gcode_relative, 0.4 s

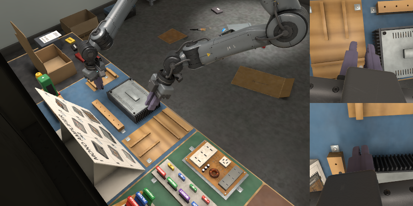R 325 -164 62, 0 1 -100, -99 -13 0, 3. L 271 160 141, 49 -17 -86, -27 -96 4, 17. Base. Camera 645 677 868, -40 -53 -75, -74 66 -7

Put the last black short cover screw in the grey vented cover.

T1 G91 G1 X-17.2 Y49.2 Z35.5 A5.4 B1.8 C24.6 S0.0
T2 G91 G1 X-10.4 Y-98.1 Z0.3 A-7.3 B-22.0 C-5.8 S16.7
